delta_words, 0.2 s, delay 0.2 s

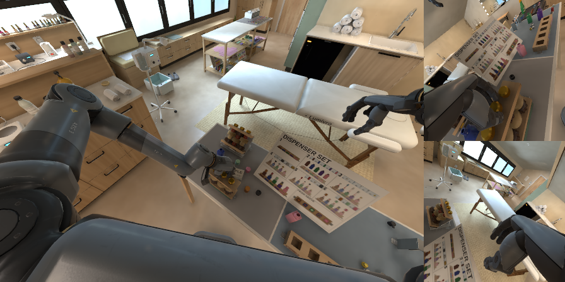R 463 334 323, 0 100 0, 8 0 100, 40, tips 16 19 124, 26 75 124, 6 75 125, -13 40 67. L 56 622 275, 0 100 0, -97 0 -25, 23, tips 18 -27 123, 25 -66 124, 6 -67 124, -13 -40 60. Base. Camera 1649, 0 79 61, 100 0 0

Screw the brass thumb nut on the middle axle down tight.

R left 1 up 1 near 1 open 1t500500500i500501500m500499499r500500500 L left 1 near 1 cw 1 open 6t500503499i500497500m500497500r500500501 B500500500
